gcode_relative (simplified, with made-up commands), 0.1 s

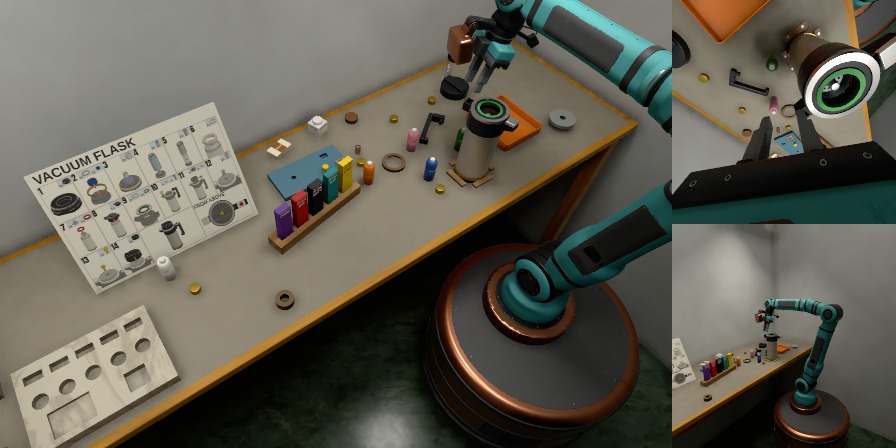R 445 69 243, 4 26 -97, -98 21 2, 34. Camera -294 839 1017, 53 -28 -80, -46 -89 1

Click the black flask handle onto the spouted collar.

G91 G1 X16.3 Y2.6 Z-14.8 A2.3 B0.2 C7.3 S34.2
